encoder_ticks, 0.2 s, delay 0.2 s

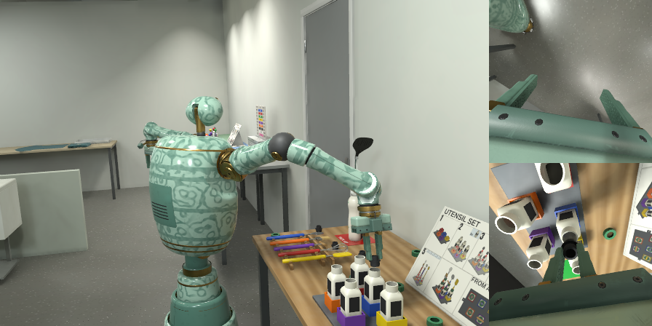R joints 37 116 -80 67 -76 65 -129, 115 -806 990, -9 -18 -98, 87 -50 1, 23. L joints 99 30 75 91 41 130 11, 195 677 1096, 0 0 -100, 0 100 0, 110. Torso joints 340. Base. Camera -991 -1540 1502, 63 76 -16, 76 -65 -5
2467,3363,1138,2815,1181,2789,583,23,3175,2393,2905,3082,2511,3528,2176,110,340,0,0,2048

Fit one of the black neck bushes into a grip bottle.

2423,3376,1156,2922,1062,2700,782,13,3177,2393,2904,3083,2510,3528,2174,110,339,0,0,2048
